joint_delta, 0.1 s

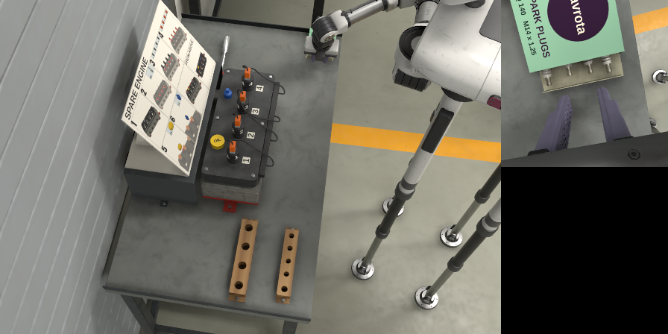R joints 84 88 -107 135 64 -88 124, 575 -150 29, 9 -25 -96, -94 -34 0, 30. Torso joints 640. Base. Camera 133 1148 1681, 24 -42 -87, -88 -48 0

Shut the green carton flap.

R507493488486487512485500 B500500500
